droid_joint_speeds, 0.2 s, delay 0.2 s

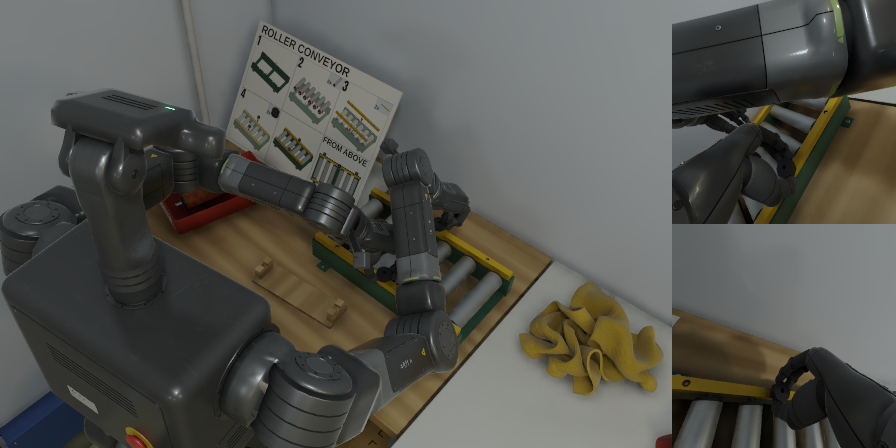R joints 55 9 -37 77 2 -99 59, 619 -143 81, -1 0 -100, 84 -54 -1, 21, tips 14 29 124, 24 66 126, 6 64 125, -10 42 57, -22 41 51. L joints 76 11 -85 100 44 -72 55, 442 -112 83, 0 -1 -100, -80 60 0, 25, tips 15 -28 124, 24 -66 126, 6 -70 126, -10 -40 66, -21 -39 60. Torso joints 276. Base. Camera -247 -435 1026, 58 36 -73, 54 -84 1

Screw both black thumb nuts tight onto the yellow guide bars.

[0.00, 0.00, 0.00, 0.00, 0.00, 0.00, 0.00, 0.72, 0.002, -0.015, 0.001, 0.001, 0.012, 0.000, 0.002, 0.007, 0.000, 0.000, 0.000, 0.000, 0.000, 0.000, 0.000, 0.00, 0.00, 0.00, 0.00, 0.00, 0.00, 0.00, 0.94, 0.015, -0.113, -0.039, -0.007, 0.058, -0.019, -0.005, 0.055, -0.022, 0.000, 0.000, -0.015, 0.000, 0.001, -0.014, 0.000, 0.000, 0.000, 0.00]
